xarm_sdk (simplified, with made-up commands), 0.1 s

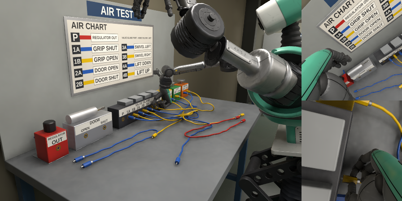R 659 -55 36, 37 55 -75, -24 -72 -65, 1, tips 15 35 106, 19 57 108, 6 45 63, -11 43 55, -22 42 51. L 469 239 487, 0 0 -100, -100 0 0, 96, tips 15 12 123, 21 -106 124, 4 -106 125, -13 -107 122, -28 -104 102. Base. Camera 35 911 404, 54 -80 -27, -83 -56 0
right.set_servo_cartesian([658.9, -54.9, 35.9, -139.2, -8.0, -24.8])
right.set_gripper_position(13)
right.move_thumb(15.3, 34.6, 105.9)
right.move_index(19.1, 57.1, 108.4)
right.move_middle(6.4, 44.9, 62.8)
right.move_ring(-10.6, 42.9, 55.5)
right.move_little(-21.9, 41.7, 50.6)
left.set_servo_cartesian([469.2, 239.0, 487.5, 179.9, 0.0, -90.0])
left.set_gripper_position(850)
left.move_thumb(15.1, 12.0, 123.1)
left.move_index(21.1, -105.7, 124.2)
left.move_middle(4.0, -106.2, 125.3)
left.move_ring(-12.6, -106.9, 121.5)
left.move_little(-28.1, -104.4, 102.2)
base.move(0.0, 0.0, 0.0)

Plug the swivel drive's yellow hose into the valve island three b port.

right.set_servo_cartesian([660.2, -55.3, 35.5, -139.2, -8.0, -24.9])
right.set_gripper_position(0)
right.move_thumb(19.3, 52.5, 95.9)
right.move_index(22.1, 39.1, 96.4)
right.move_middle(6.5, 44.9, 62.8)
right.move_ring(-10.8, 42.9, 55.2)
right.move_little(-21.4, 41.8, 50.7)
left.set_servo_cartesian([469.8, 238.9, 487.2, 179.8, 0.0, -90.0])
base.move(0.2, 0.0, 0.0)
